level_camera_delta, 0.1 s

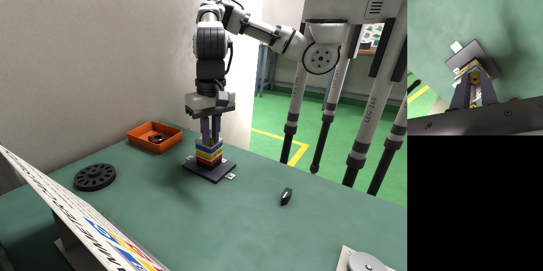R 14 280 508, 0 100 0, -88 0 -47, 17. Base. Camera 390, -1 47 88, 100 1 0

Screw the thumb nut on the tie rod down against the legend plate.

R500500500500501500483
